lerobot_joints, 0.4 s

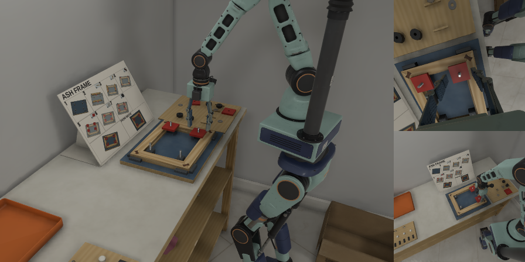R joints -38 22 -11 127 8 31 -85, 363 173 77, 0 0 -100, -97 -26 0, 69. Torso joints 402. Base. Camera -371 1191 772, 51 -70 -50, -80 -61 4
{"j1.pos": -37.7, "j2.pos": 22.2, "j3.pos": -11.3, "j4.pos": 127.3, "j5.pos": 7.9, "j6.pos": 31.0, "j7.pos": -84.5, "grip.pos": 50, "t1.pos": 401.9, "forward.pos": 0.0, "left.pos": 0.0, "turn_left.pos": 0.0}

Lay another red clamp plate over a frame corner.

{"j1.pos": -33.3, "j2.pos": 17.5, "j3.pos": -22.8, "j4.pos": 131.2, "j5.pos": 12.1, "j6.pos": 33.0, "j7.pos": -74.7, "grip.pos": 52, "t1.pos": 401.8, "forward.pos": -0.1, "left.pos": 0.1, "turn_left.pos": 0.0}
